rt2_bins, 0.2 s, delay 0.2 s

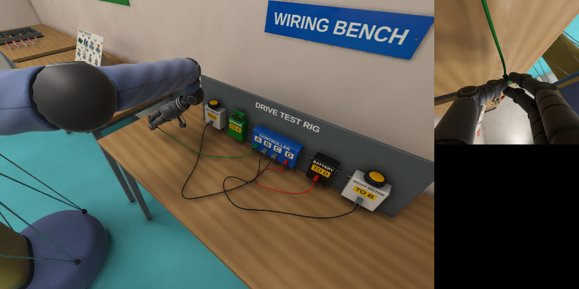R 740 -225 97, -48 60 -64, -88 -30 38, 0, tips 0 -9 175, 15 13 179, -15 3 175. Base. Camera 501 -992 648, 45 58 -67, 78 -62 -1

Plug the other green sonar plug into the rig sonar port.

0 122 123 132 122 119 128 255 128 128 128 128 128 128 128 128 128 128 128 128
